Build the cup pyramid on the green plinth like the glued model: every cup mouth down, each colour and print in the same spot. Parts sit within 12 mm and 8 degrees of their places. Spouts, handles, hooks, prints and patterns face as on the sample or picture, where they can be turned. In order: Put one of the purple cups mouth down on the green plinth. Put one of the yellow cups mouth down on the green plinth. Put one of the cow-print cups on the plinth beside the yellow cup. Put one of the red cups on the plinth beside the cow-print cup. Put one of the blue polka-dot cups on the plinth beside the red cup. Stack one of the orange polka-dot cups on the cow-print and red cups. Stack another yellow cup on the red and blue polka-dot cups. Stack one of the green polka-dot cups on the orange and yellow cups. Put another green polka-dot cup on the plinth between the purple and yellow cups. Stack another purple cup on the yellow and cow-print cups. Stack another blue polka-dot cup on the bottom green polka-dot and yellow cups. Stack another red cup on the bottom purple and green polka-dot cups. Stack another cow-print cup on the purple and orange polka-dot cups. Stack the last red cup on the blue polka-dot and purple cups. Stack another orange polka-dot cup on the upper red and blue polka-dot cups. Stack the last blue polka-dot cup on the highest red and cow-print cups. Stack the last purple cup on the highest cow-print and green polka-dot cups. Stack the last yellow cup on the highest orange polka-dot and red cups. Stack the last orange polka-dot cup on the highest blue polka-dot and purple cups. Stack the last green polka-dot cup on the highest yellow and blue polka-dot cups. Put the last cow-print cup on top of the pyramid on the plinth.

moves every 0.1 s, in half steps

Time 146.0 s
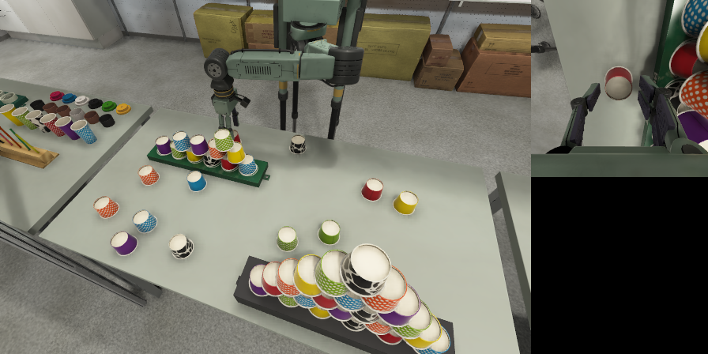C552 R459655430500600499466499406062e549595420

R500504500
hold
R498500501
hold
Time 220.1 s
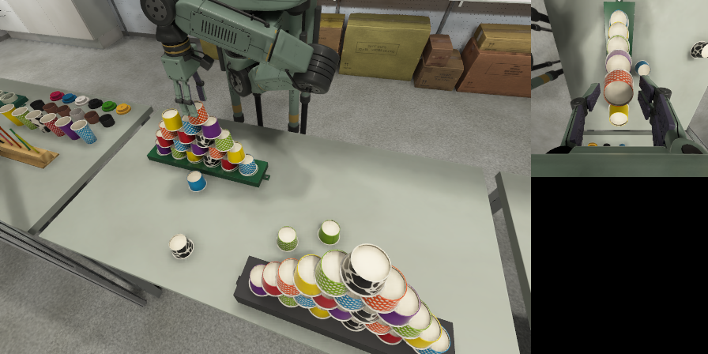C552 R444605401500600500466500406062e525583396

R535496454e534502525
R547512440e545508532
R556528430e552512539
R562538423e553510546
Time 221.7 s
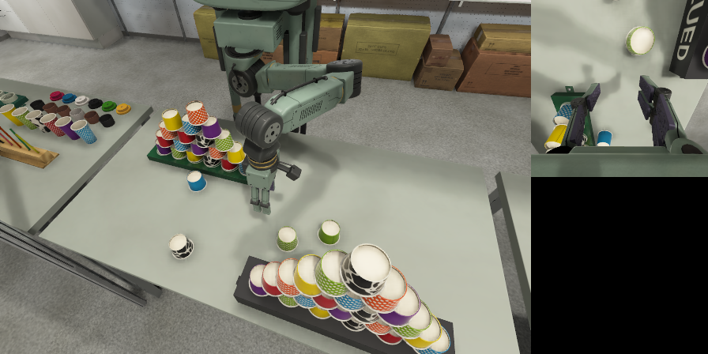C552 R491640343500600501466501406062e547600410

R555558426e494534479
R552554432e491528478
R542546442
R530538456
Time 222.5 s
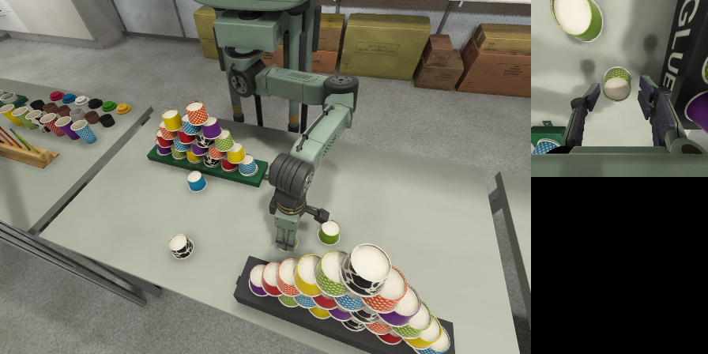C552 R506656324500600501466500406062e545608404

R497500499
hold
hold
hold
R501508504
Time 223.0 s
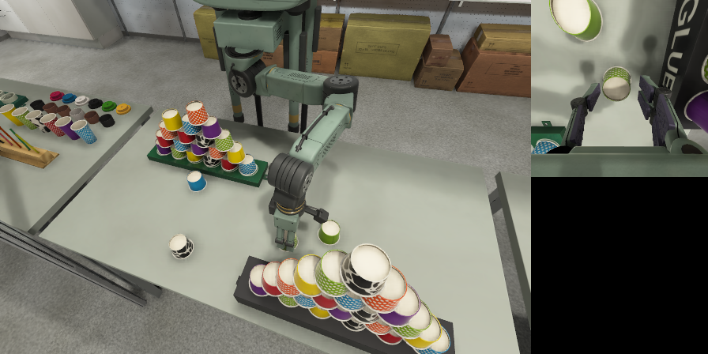C552 R505656324500600500466500406062e545608404

R502518506
R501528504
R501530502
R500528500
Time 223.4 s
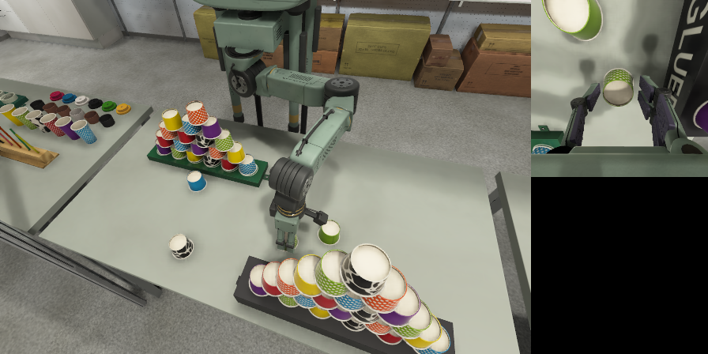C552 R506661325500600500466500406062e546611405

R500522500500502500500
R500514500
R500508500
hold
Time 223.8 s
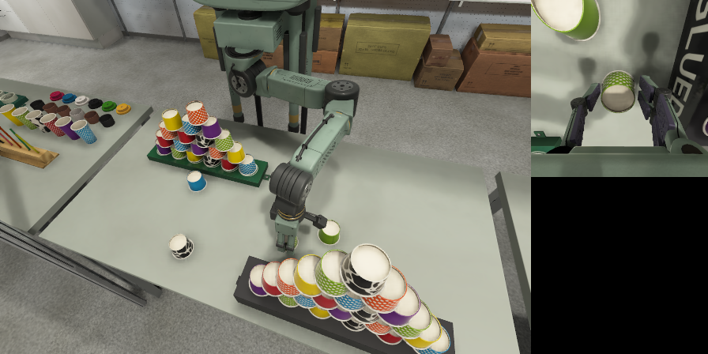C552 R506664325500600500466500406062e546613405

hold
R500500500500500500488
hold
hold
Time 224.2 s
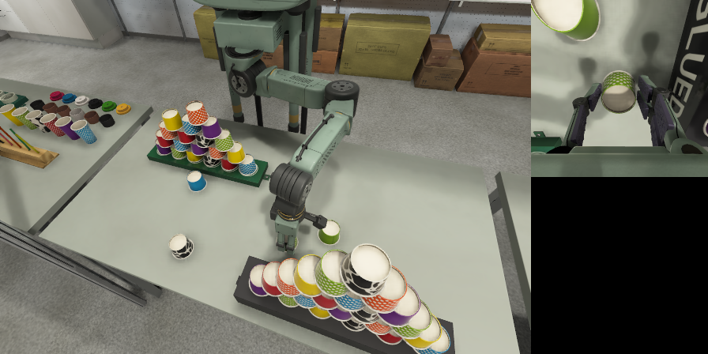C552 R506664325500600500466500406056e546613405

hold
hold
hold
R500496500
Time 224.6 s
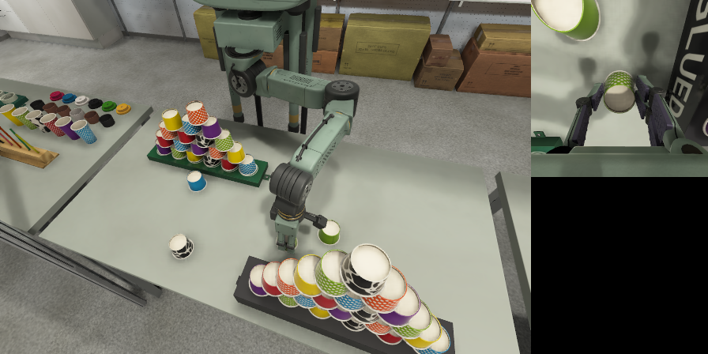C552 R506664325500600500466500406052e546613405

R500488500e498486501
R491474506
R479462517
R462452528
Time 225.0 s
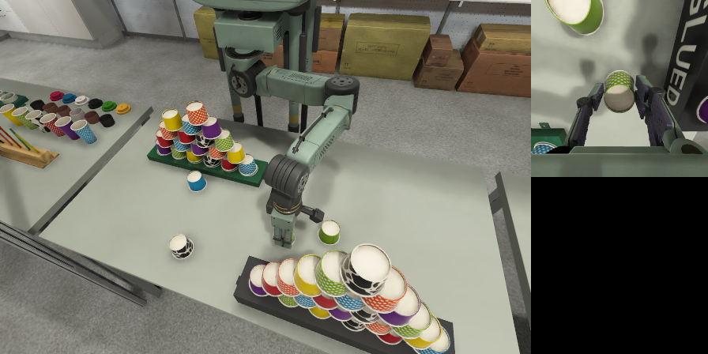C552 R503658327500600500466500406051e546610405

R451446539
R437438547e496462506
R430436552e493458503
R425436556e486458497
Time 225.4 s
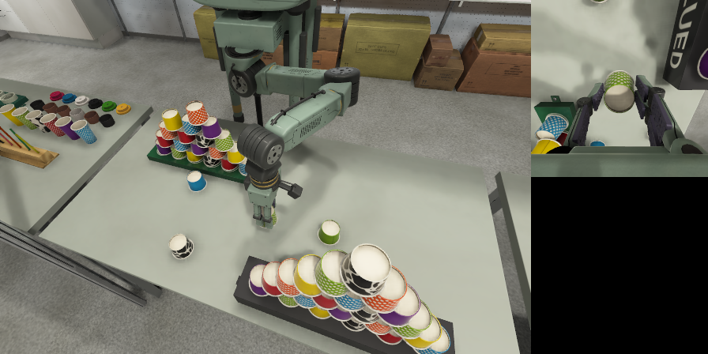C552 R492647335500600500466500406050e545603406

R422436557e483462494
R418438559e480462493
R418438559e477462490
R418442559e474462489
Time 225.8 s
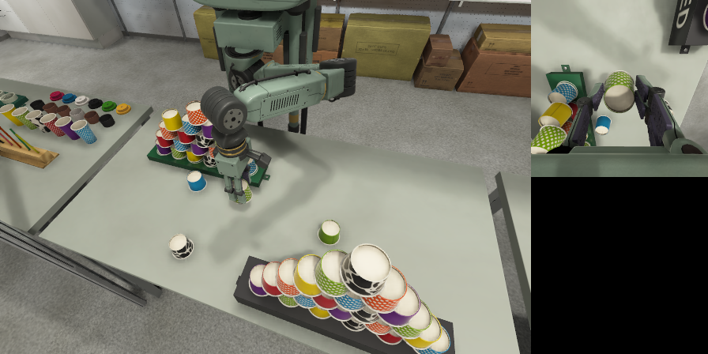C552 R475634347500600499466500406050e541595405

R417444561e467456487
R415446562e462456485
R413448563e459456484
R413452563e455456486
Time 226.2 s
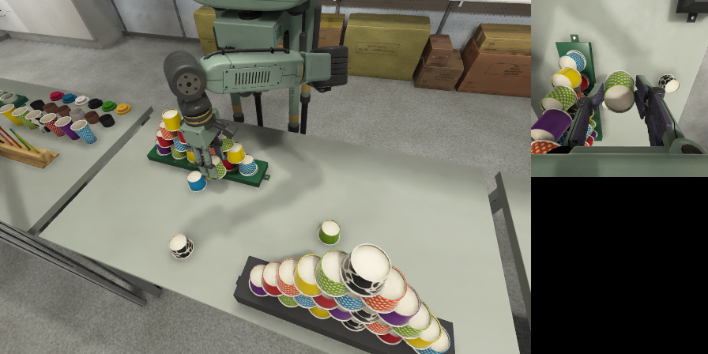C552 R456622362500600500466500406050e534586402

R414454565e454456486
R415456568e450462483
R417458572e445482470
R424462574e446486472
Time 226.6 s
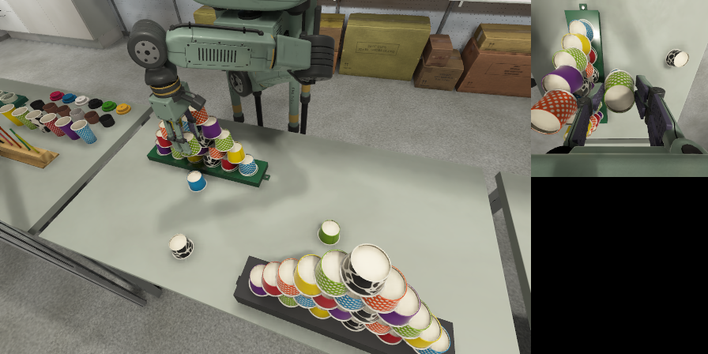C552 R439613376500600500466500406050e524578398

R428466578e445490470
R440470582e448492473
R454478583e458492482
R472484580e467502481
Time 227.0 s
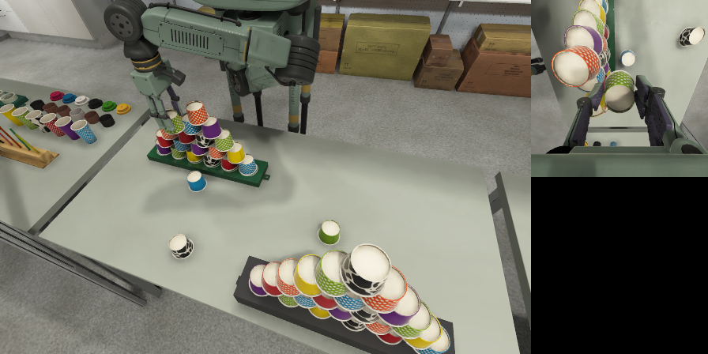C552 R427607393500600499466500406050e513576393

R485490581e478502487
R499496572
R507502562
R509506544
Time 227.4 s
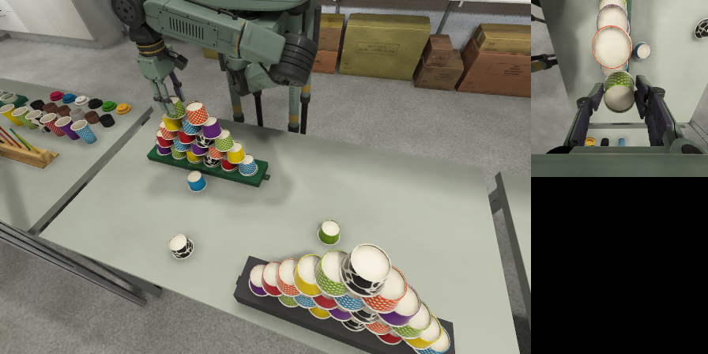C552 R427606406500600499466499406051e511575393

R506508519
R501508504
hold
hold
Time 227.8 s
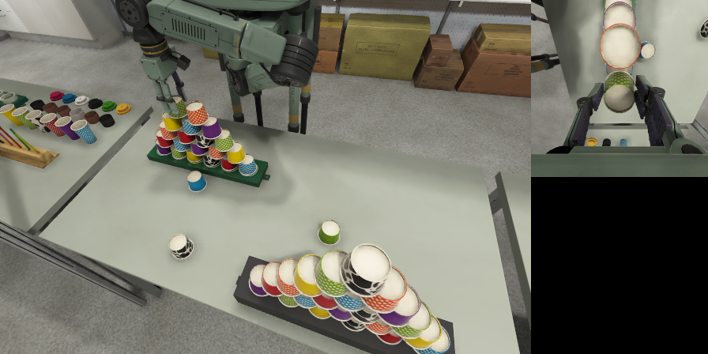C552 R427608408500600500466500406051e511576393

hold
R500508500
R498516501
R497518499
R499512498500500500511
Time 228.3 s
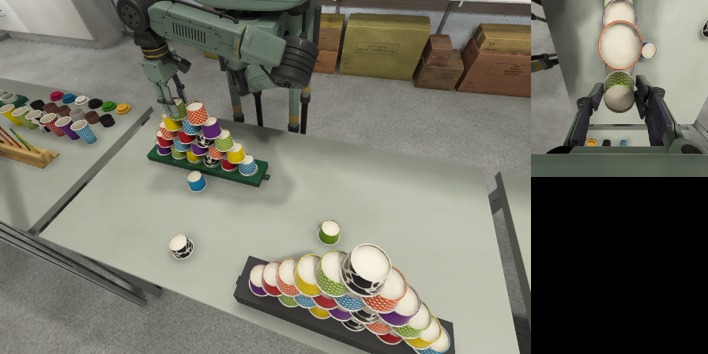C552 R427610408500600500466500406051e511577392

hold
R500504500
R500502500
R500496500
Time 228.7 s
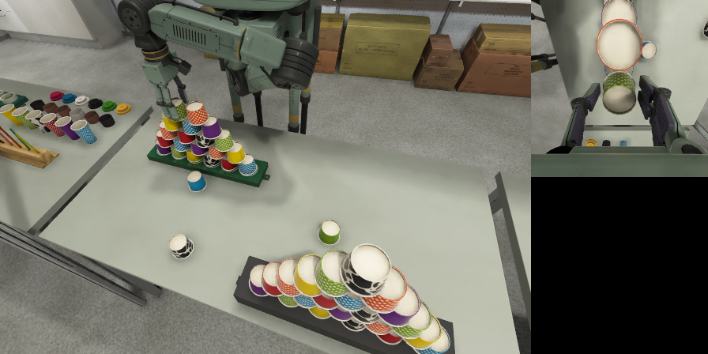C552 R427611408500600500466500406062e512577392

R500476500
R499456498500502500500e493480509
R497454486500512500500
R493462473501522502500
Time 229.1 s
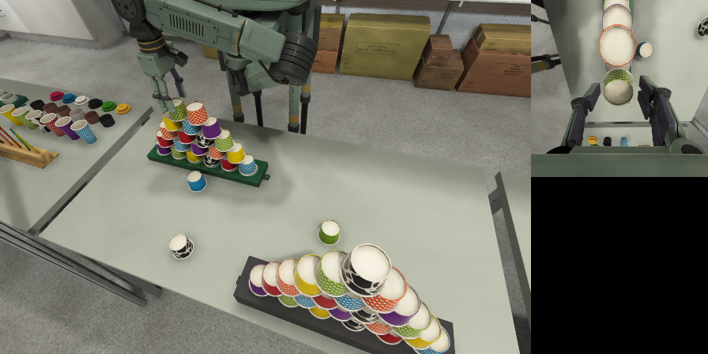C552 R427604407500600500463500407062e510575393

R491478456501532502500
R489490446501536502500
R490502437501540502500e481540469
R491512430501540504500e486542471
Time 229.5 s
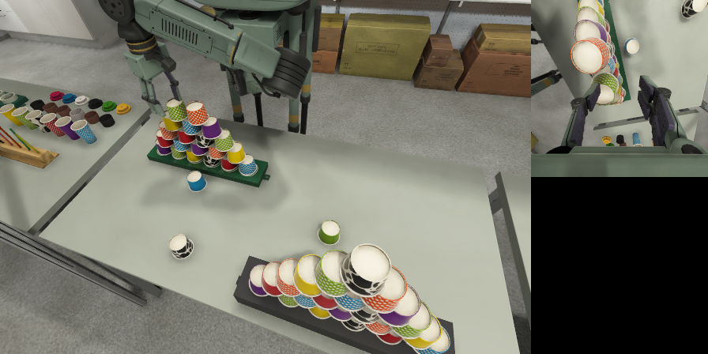C552 R425601397498600502441500419062e506581387

R494522427501540504500e500528485
R496532424501540502500e511510500
R499540421501540502500e513510501
R502544419501540502500e510512498
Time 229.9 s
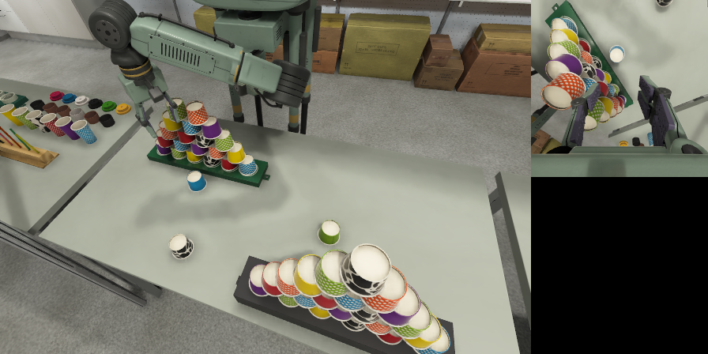C552 R424607381498600504420501440062e507586385

R503550417501540504500e508520493
R504552419501540502500e502528488
R503558417501542502500e498522490
R504558419503540501500e493524488
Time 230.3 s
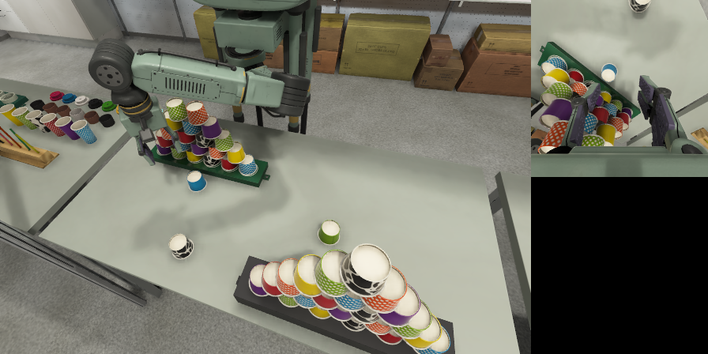C552 R425618364498600507406500465062e507590383

R506560418503540501500e492518490
R504562419501542502500e487516490
R502562419501542502500e481522486
R503562421503542501500e475530482
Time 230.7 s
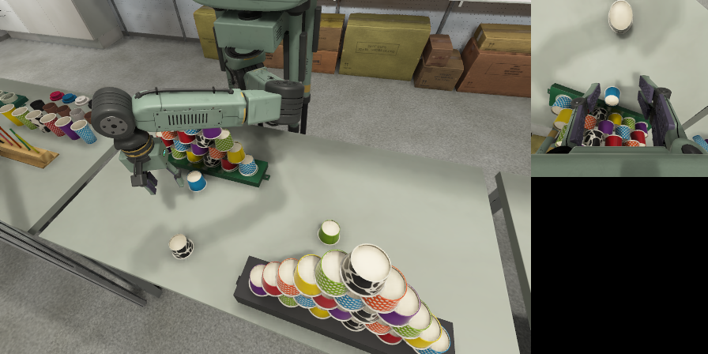C552 R426631348500599510400500494062e504595380

R503562426502540499500e473516487
R504560429500540500500e471514488
R504554434500540500500e468522485
R503554436502540499500e466530486
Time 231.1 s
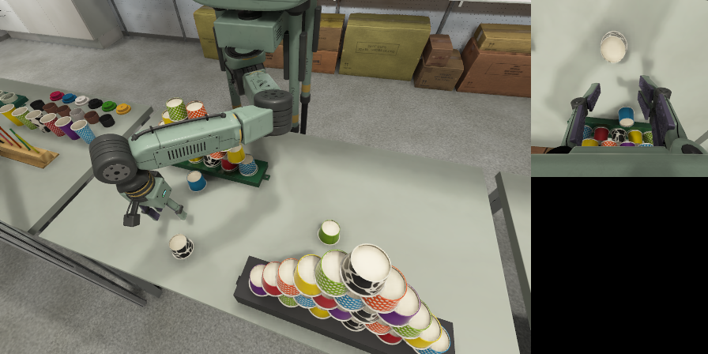C552 R427643333503599512403500523062e497600376

R501550444502540499500
R500546451502540499500
R500536463500536500500
R502528473500530500500
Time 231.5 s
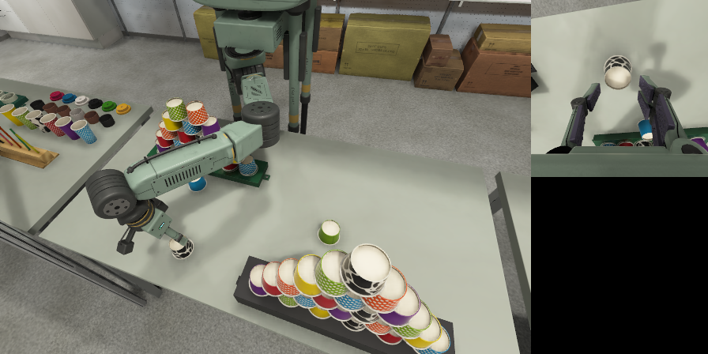C552 R427652323507599514411500546062e490605374

R501518487500518500500
R500510496
R500504500
R501500502
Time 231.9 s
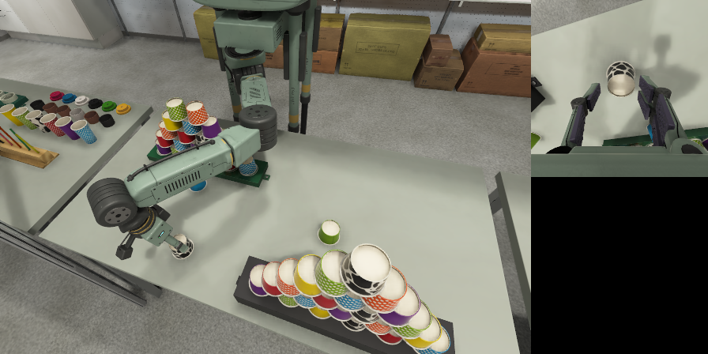C552 R427655321508599513417499555062e488607373

hold
hold
R495512498
R492524497
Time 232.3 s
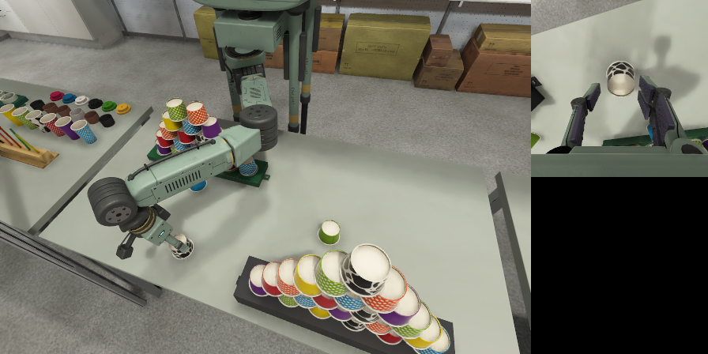C552 R427656321508599513417500555062e489607373

R492534497e497510499
R495532498497500499500
R498526501
R500522500
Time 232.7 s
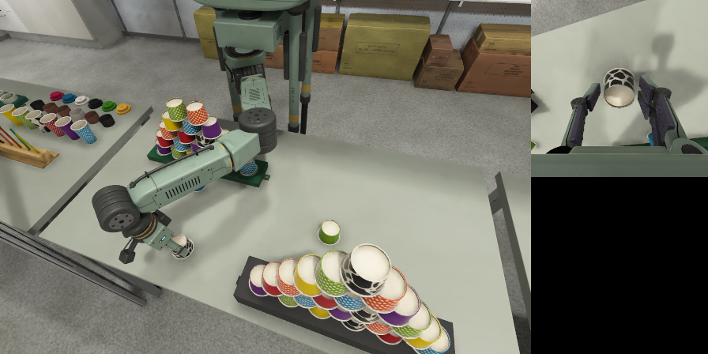C552 R426661320509599512417501555062e488609373

R500514500
R500508500
hold
R500502500500498500488
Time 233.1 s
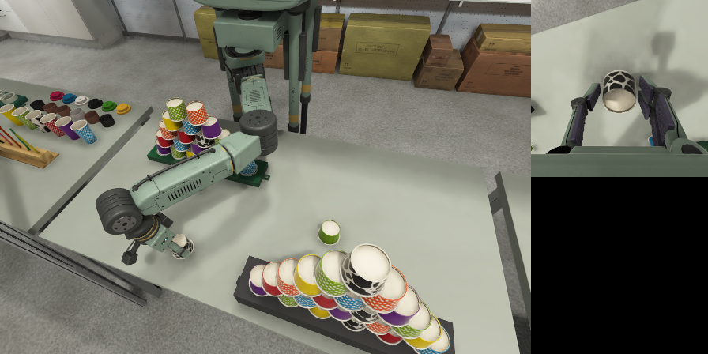C552 R426664321509599512417501555062e488611373

hold
hold
hold
hold
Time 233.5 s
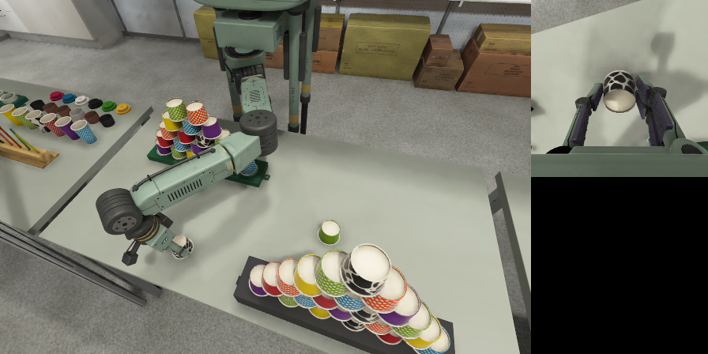C552 R426664320508599512416501554053e488611373

hold
R500496500
R500488500
R501476504500494500500
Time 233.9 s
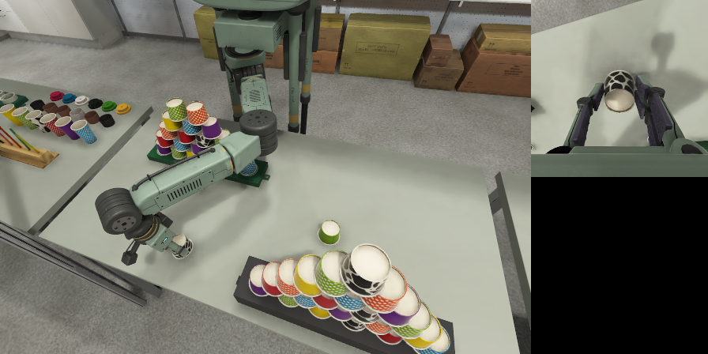C552 R426663320508599512416501554050e488610373

R503466514501482502500
R503458525501470502500
R504452533500464500500e528472510
R504448542500460500500e530466512
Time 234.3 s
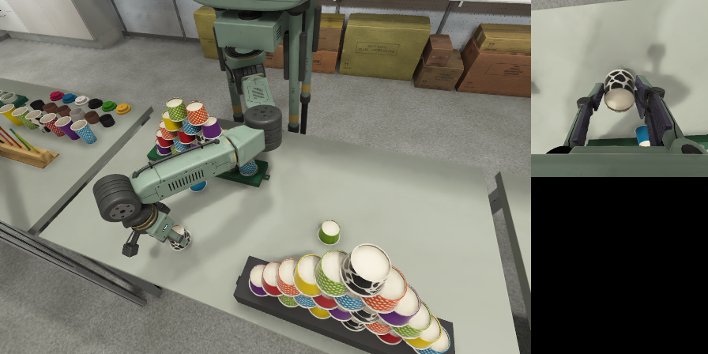C552 R426655325506599513408500538050e492607374

R503444546502460499500e532464515
R504440552502460499500
R505436556502458499500
R505436561500458500500
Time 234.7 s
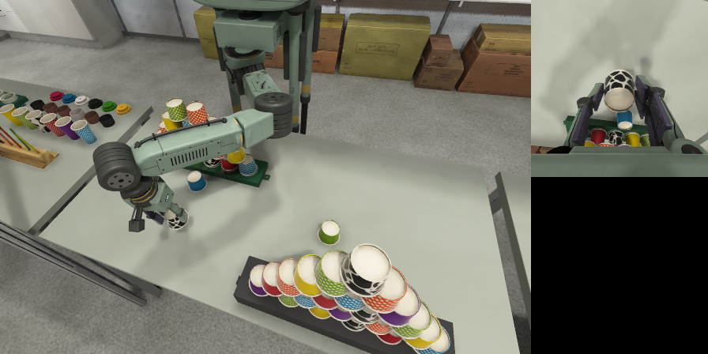C552 R427643335502599514401500511050e499599377

R506434562503458501500e535460523
R505432567503458501500
R505432567503460501500
R505434567502460499500e532456530
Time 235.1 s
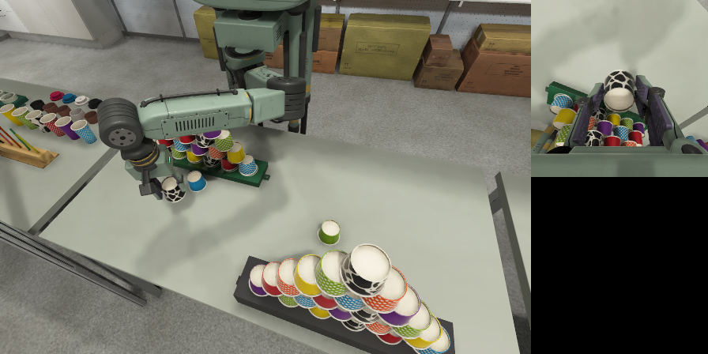C552 R428629349497599514402500481050e507591382

R505434567502460499500e529450536
R505434571502460499500e528448538
R506432573503458501500e527466530
R505434571501458502500e525480525
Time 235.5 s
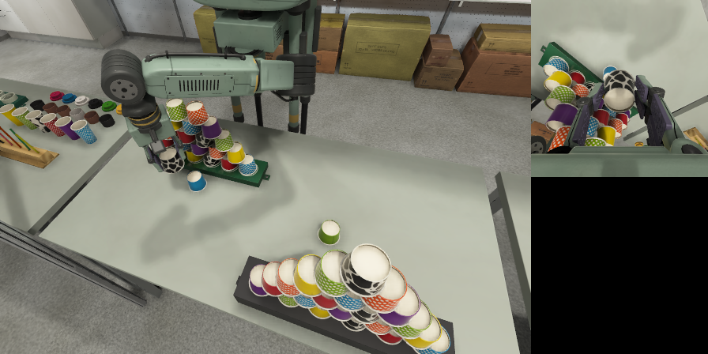C552 R429618361494599513410500457050e513582390

R507438571502460499500e520490518
R507440572502460499500e517488517
R507444572502460499500e518480523
R507450572503458501500e517484521
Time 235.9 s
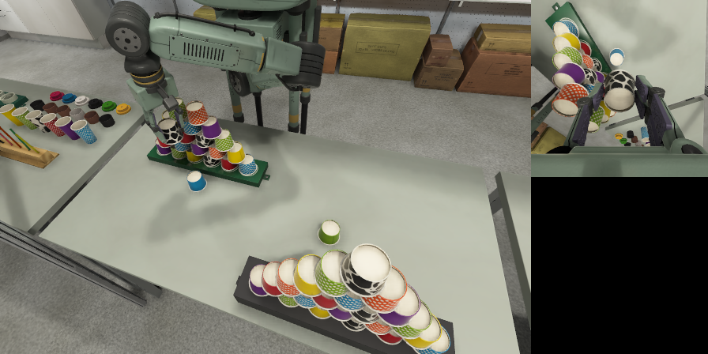C552 R431605376490599510426500433050e517578394

R507456571503460501500e516488519
R509464570502458499500e516494513
R512472568502458499500e517494515
R513482564502460499500e517500510
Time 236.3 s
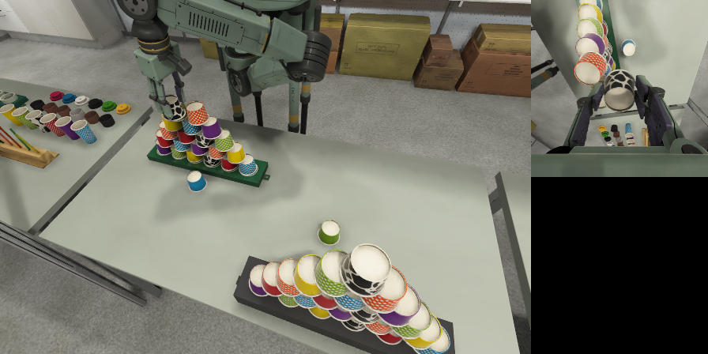C552 R432596391487599507449499414050e521576398

R514490561502460499500e520496518
R513500553502464499500e520496518
R511504543500466500500e517502510
R507506529501474502500e509508501
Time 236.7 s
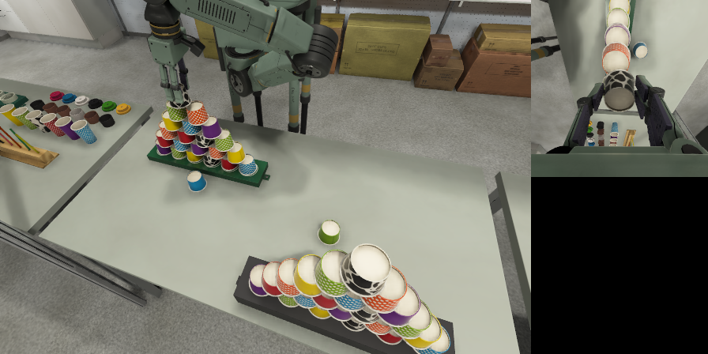C552 R435595404486599502477499403050e524576401

R503508512
R501508502
R500504500502500499500
R500502500
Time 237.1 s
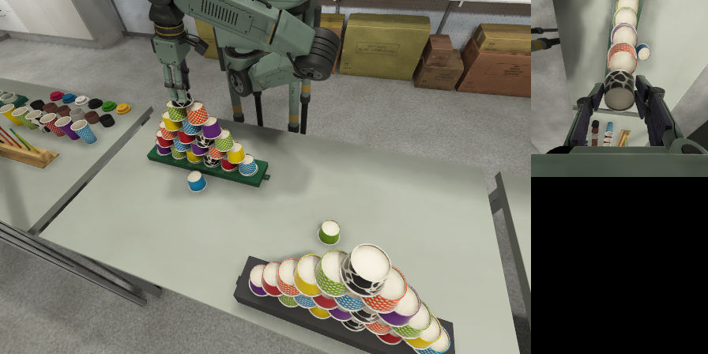C552 R436596406485599502483500401050e525577401

hold
hold
hold
R502508499
R502518499
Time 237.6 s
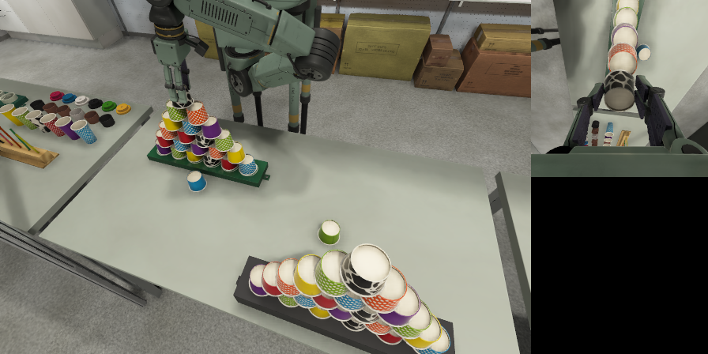C552 R436597405485599502483500401050e525577401

R502518499
R500512500500500500512
hold
hold
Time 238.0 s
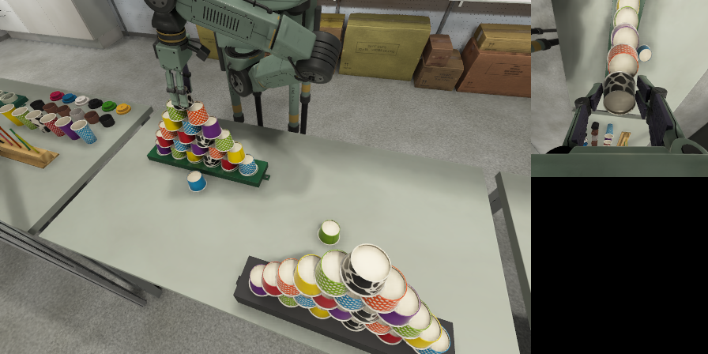C552 R436600405485599503483500401058e526579400

hold
R500496500500500500519
R500480500
R500464500
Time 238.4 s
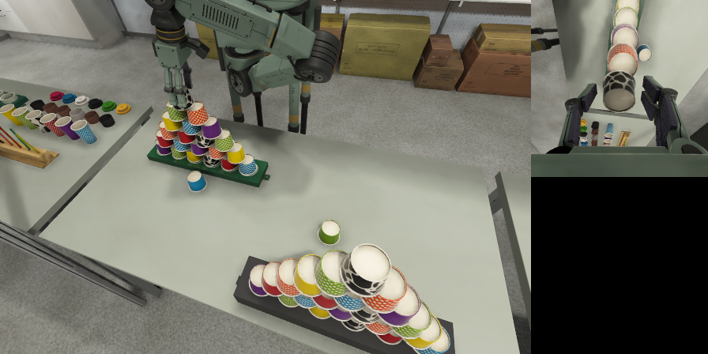C552 R436597405485599503483500401076e526578400

R500460500
R501464504
R508468520e500480515
R517470543e509482522
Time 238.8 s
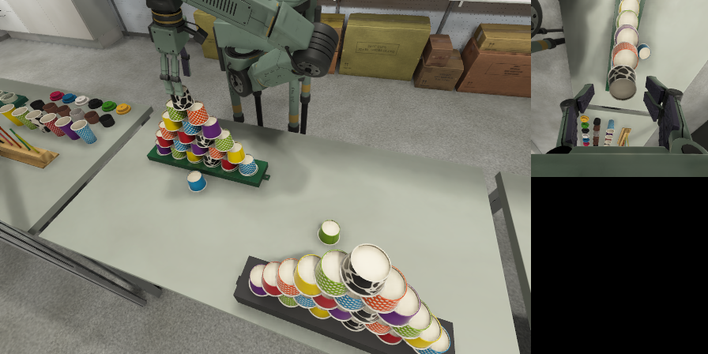C552 R437590408485599503483500401080e524575402

R527482569e519488527
R534496585e526496526
R536512595e530500527
R532522595e527504524
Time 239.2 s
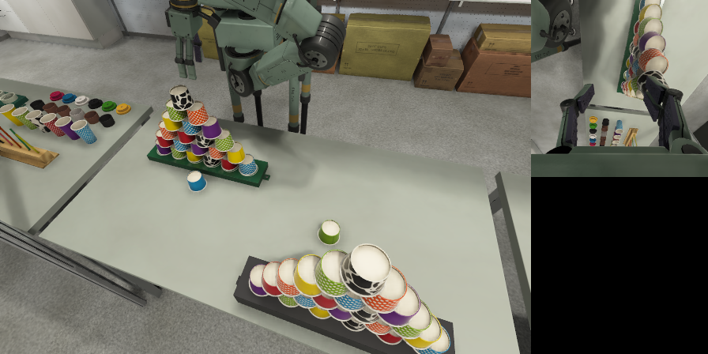C552 R444590426485599502483499401080e529573407

R525526578e523504519
R519524559e517504515
R511514532
hold
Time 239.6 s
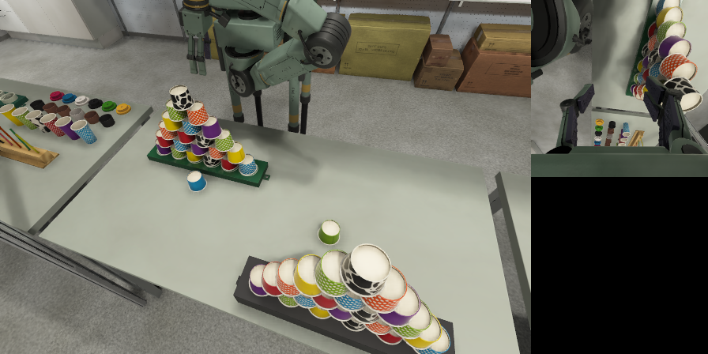C552 R447593436485599502483499401080e533574411

R501500502
hold
hold
hold
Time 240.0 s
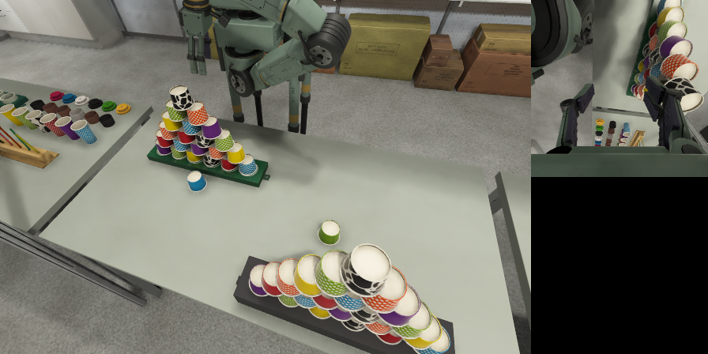C552 R447593436485599502483500401080e533574410

hold
hold
hold
hold
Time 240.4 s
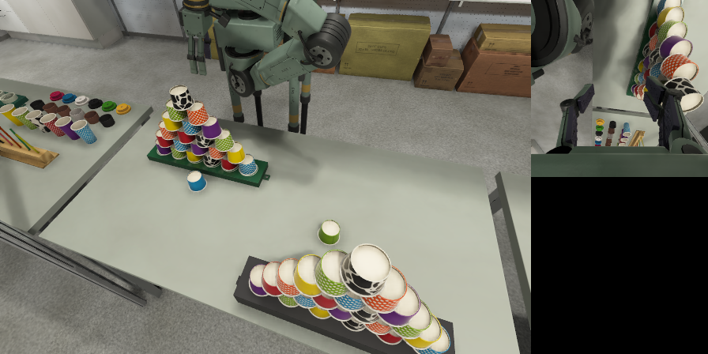C552 R447593436485599502483500401080e533574410

done
